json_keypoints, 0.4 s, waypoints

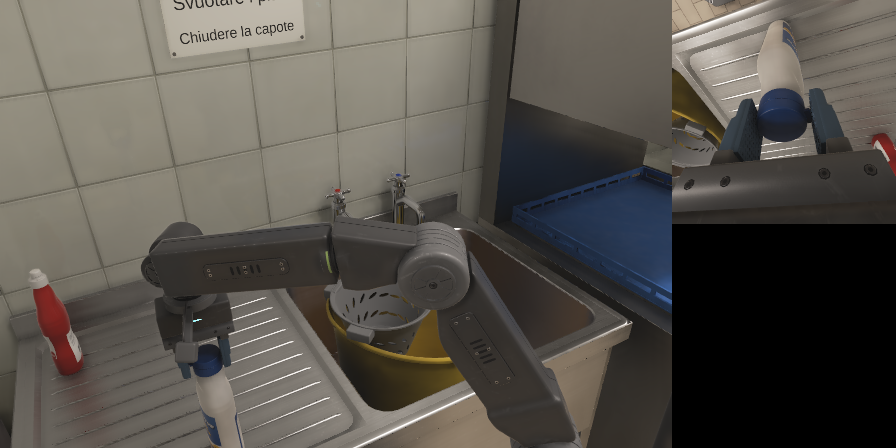R 294 373 512, -4 0 -100, 7 100 0, 46. Camera -319 418 1038, 81 -35 -48, -42 -91 -5
{"arm": {"points": [298.6, 373.5, 631.6, 291.7, 340.4, 511.7, 296.5, 406.5, 511.5]}}

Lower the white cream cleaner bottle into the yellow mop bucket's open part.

{"arm": {"points": [312.9, 297.3, 658.2, 304.0, 266.4, 538.4, 314.1, 328.0, 538.0]}}
